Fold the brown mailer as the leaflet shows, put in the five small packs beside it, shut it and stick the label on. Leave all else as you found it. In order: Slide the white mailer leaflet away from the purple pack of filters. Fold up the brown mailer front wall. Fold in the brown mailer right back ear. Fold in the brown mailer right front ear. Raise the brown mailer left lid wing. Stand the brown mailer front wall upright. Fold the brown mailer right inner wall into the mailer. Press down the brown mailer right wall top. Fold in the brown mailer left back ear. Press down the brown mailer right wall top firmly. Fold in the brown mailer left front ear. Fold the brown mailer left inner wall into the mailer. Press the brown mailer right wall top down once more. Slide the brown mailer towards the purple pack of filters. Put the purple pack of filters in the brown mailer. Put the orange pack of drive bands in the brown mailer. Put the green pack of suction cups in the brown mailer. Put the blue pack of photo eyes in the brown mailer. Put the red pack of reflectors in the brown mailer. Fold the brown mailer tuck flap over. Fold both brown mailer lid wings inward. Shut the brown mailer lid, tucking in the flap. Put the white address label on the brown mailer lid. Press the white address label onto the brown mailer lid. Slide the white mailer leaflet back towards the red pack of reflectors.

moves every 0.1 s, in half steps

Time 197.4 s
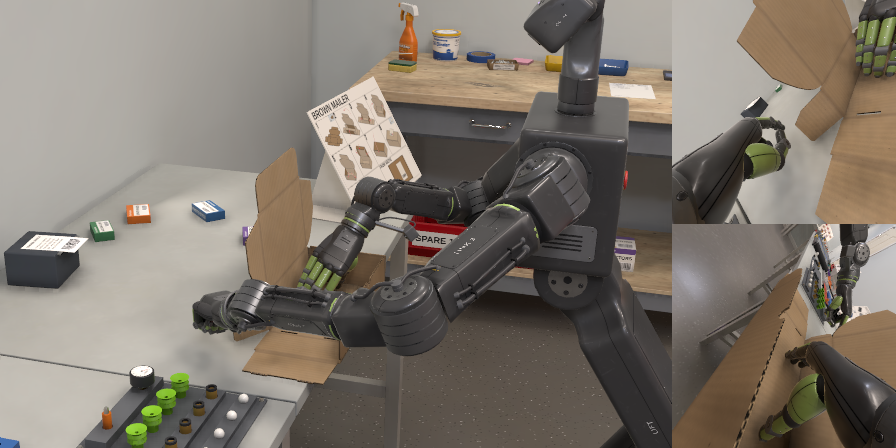C522 R497714688467593513462499408096t515488623i521608623m504606625r487607622l472605602e579686747 L452709632481593532548537420000t533422595i528390621m505460564r490462559l478463554e525654549

L530538543500496500500
L546530536e496490499
L554516526e495474491
L538506501500506500500e508484483
L519506480499514498500e522514483
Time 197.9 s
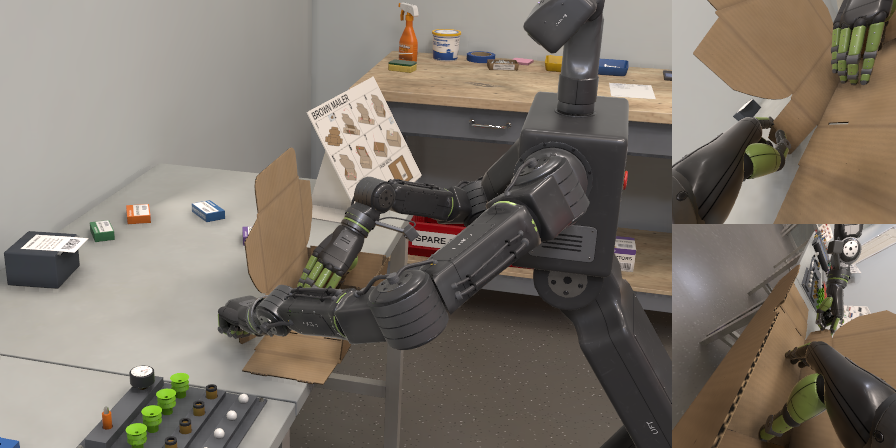C522 R497714688467593513462499407096t515488623i521608623m504606625r487607622l472605602e579686747 L461714637481593532548537420000t533422595i526388620m505460564r490462559l478463554e525652548

L510506470498518499500i503502501
L507506467498520501500i503503502
L507504469498522501500i503504502
L508504471499524498500i503506503
L508504472500524500500t498500500i503507503
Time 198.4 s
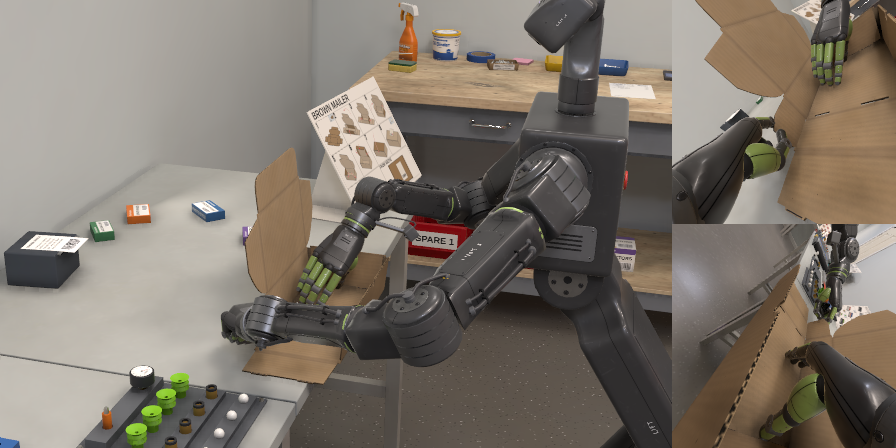C522 R498714688467593513462499408096t515488623i521608623m504606625r487607622l472605602e579686747 L465714630488593535531537412000t535422594i528386620m505460564r490462559l478463554e530657546

L522504477t497500500i503508503
L548504488500500500500i504507503
L567498501500490500500i501504501
L571498506500486500500t501500500
L560498511500488500500i499502500
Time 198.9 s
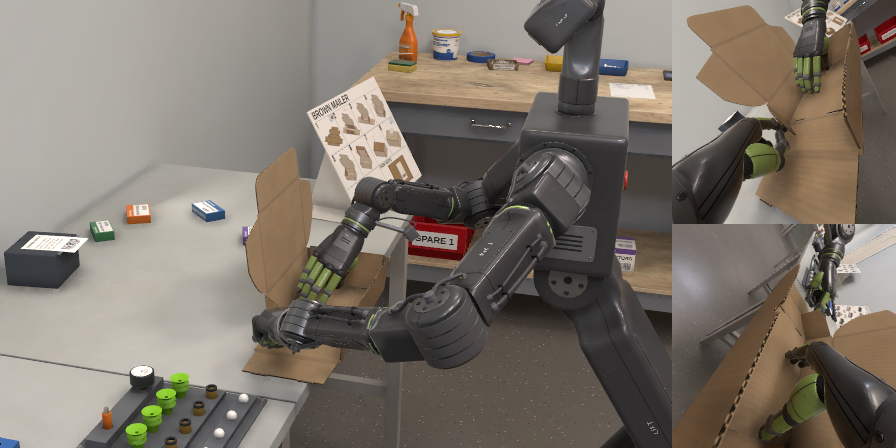C522 R497714688467593513462499408096t515488623i521608623m504606625r487607622l472605602e579686747 L478714628487593534533536413000t532422594i531394623m505460564r490462559l478463554e537653538

L539498518500490500500
L521500521500492500500i499499500e489476499
Ri503502498 L517500522i500498499e485480505
L517500522499496498500i500497499e490490503
Rt507514503 L519500523501494498500i500497499e501508502
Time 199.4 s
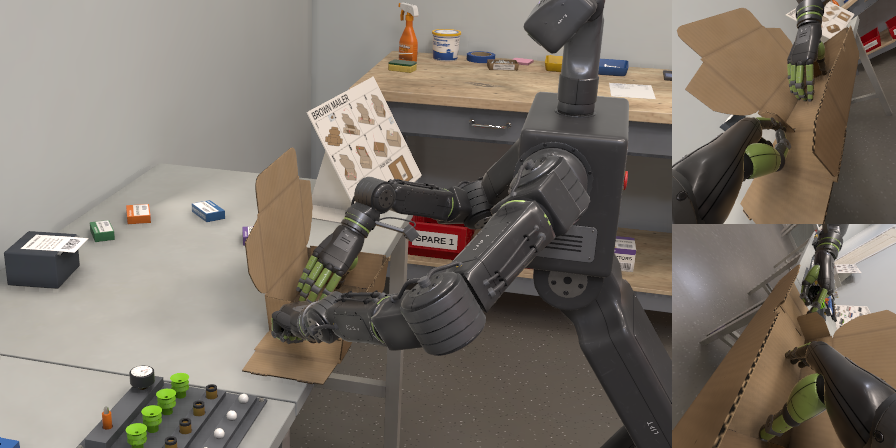C522 R497714688467593513462499408096t515488623i521608623m504606625r487607622l472605602e579686747 L486714633485593533539536416000t533422594i529394623m505460564r490462559l478463554e535648537

L518500526502490499500i500496499e513532502
L515500529500486500500i500495498e520550504
L510500528500484500500
L508498527500484500500i501496498
Rt507514504 L508498533501480502500
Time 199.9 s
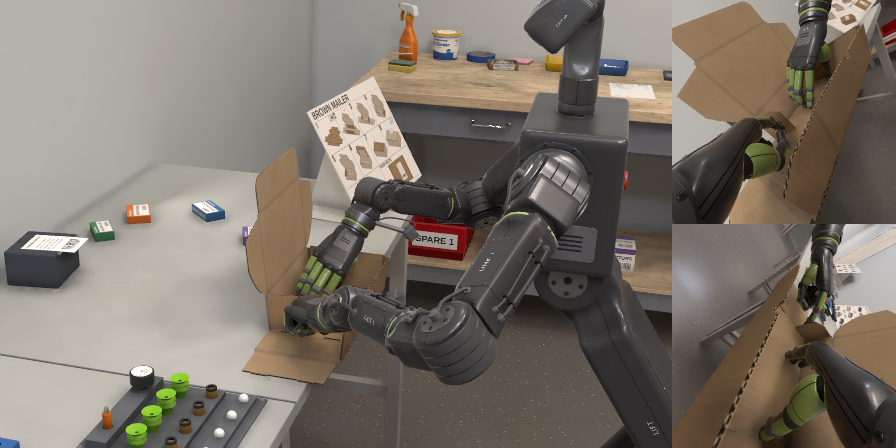C522 R497714688467593513462499408096t515487623i521608623m504606625r487607622l472605602e579687747 L490714640481593531550537422000t533422594i529390621m505460564r490462559l478463554e540659539

Rt506513503 L507500546501476502500
Rt506512503 L499500546500476500500
L487500541500482500500i500499500
Rt506511503 L480502537498488501500
Rt506510503 L478502538498490501500
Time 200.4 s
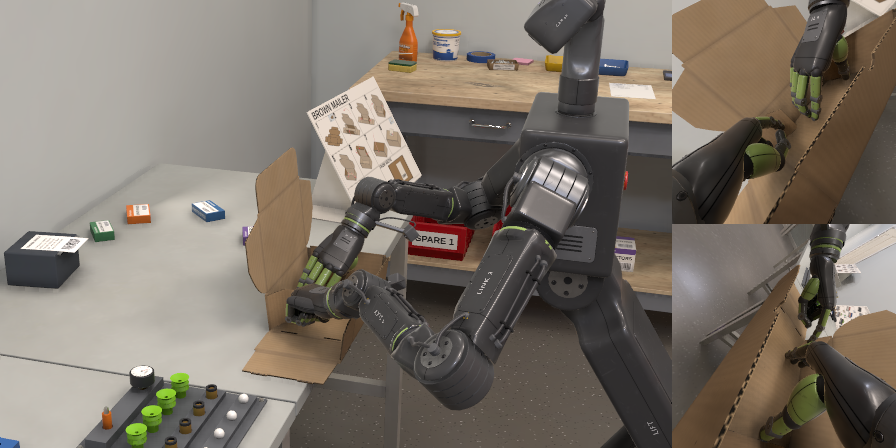C522 R497714688467593513462499408096t515487623i521607623m504606625r487607622l472605602e579687747 L488714651475593527563537431000t533422594i529389621m505460564r490462559l478463554e542675549

L486496510500498500500
L502488466500512500500i501500500
Rt506510503i502504498 L514484435500522500500
L516482428500524500500i500501500
L515468437500518500500
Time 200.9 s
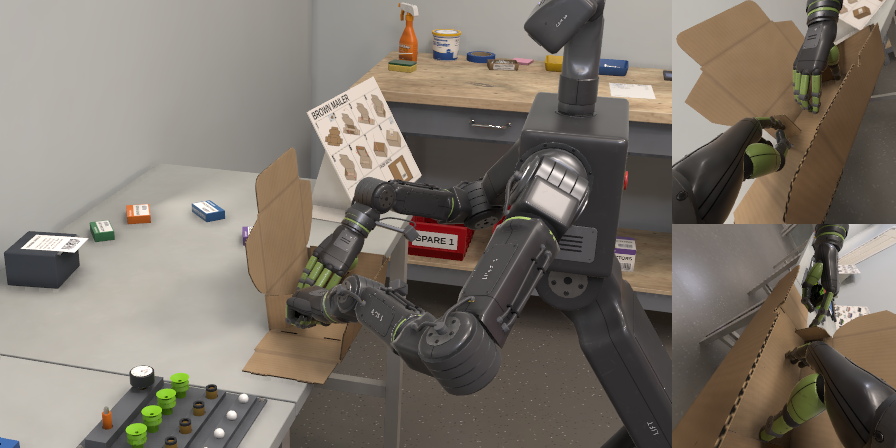C522 R497714688466593513462499407096t515487623i521607624m504606625r487607622l472605602e579687747 L490710640479593530553537424000t533422594i529390621m505460564r490462559l478463554e542664540

Rt507509503i503504498 L512448450
Ri503504498 L511436461
L509430462
L507450473
L503478489
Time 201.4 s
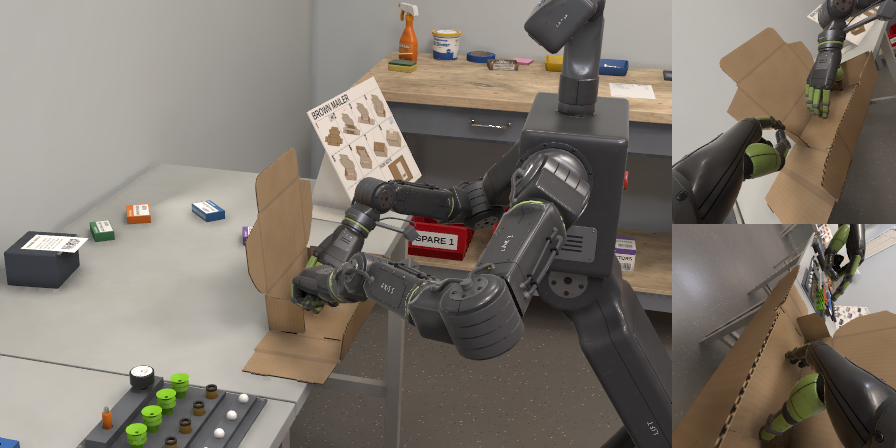C522 R497714688466593512462499407096t515487623i521607624m504606625r487607622l472605602e579687747 L494695630479593531551537423000t533422594i529390621m505460564r490462559l478463554e546645529

hold
Ri503505497
hold
Rt507510503
L495502504499502498500
L481508512504512499500
